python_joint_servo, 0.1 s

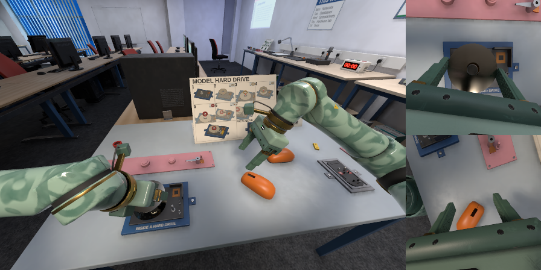R joints 70 59 -36 121 -124 117 -61, 477 -232 118, 10 40 -91, 97 -23 0, 75. L joints 105 35 -90 135 -149 103 48, 456 78 68, 41 -16 -90, -35 -94 0, 93. Torso joints 184. Base. Camera 223 -22 429, 77 -20 -61, -26 -97 0
right.servo_j([1.223, 1.028, -0.626, 2.106, -2.167, 2.038, -1.067])
right.gripper.move(0.075)
left.servo_j([1.829, 0.619, -1.567, 2.362, -2.604, 1.804, 0.834])
left.gripper.move(0.093)
torso.move(0.184)
base.move(0.000, 0.000, 0.000)

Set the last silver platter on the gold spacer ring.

left.servo_j([1.810, 0.615, -1.584, 2.369, -2.629, 1.799, 0.849])
left.gripper.move(0.090)
